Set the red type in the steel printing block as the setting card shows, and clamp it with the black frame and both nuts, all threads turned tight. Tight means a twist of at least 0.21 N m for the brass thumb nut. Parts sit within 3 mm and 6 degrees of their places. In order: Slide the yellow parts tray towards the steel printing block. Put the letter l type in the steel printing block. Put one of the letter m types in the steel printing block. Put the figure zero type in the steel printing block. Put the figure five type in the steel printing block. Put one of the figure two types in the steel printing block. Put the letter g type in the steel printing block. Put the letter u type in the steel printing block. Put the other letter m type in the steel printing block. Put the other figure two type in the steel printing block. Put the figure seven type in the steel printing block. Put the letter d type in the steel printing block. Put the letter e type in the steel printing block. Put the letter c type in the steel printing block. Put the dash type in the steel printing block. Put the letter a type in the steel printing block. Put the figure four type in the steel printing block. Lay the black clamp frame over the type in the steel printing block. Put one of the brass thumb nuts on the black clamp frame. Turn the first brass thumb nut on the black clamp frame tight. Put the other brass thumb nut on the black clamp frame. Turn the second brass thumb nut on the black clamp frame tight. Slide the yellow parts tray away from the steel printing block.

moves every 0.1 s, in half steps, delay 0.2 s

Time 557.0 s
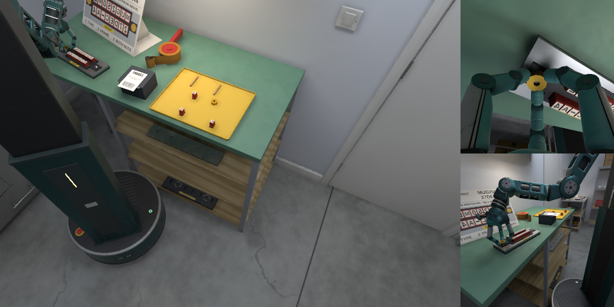C555 R307721557500600499569499427022t500480651i516509651m483510651e331666479

hold
hold
Rt500511495i486492492m515491492
Rt500505498i494496497m507496497
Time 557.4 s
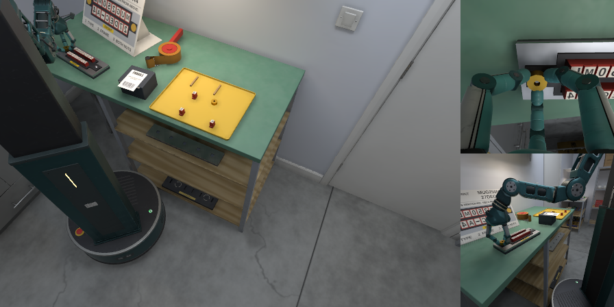C555 R307721557500600500541500409022t500481651i516509651m483510651e330667477

R499498502t500499500i500500501m499500500
Ri501500500
Rt500498500i501501500m499500500
Rt500498500i501501499m499500499
Rt500497500i502501499m499501499
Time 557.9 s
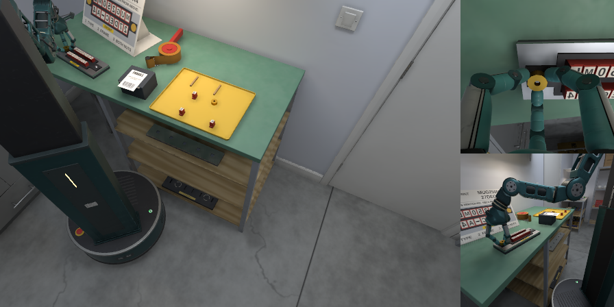C555 R307721557500600501541501409027t500479651i518511652m481511652e330667477

Rm499501499
Rt500499500
R501500498498468499500t500499500i502501500m499501500
R501500498498426499500t500498501i502501501m498501501
R500500500500400500500i502501501
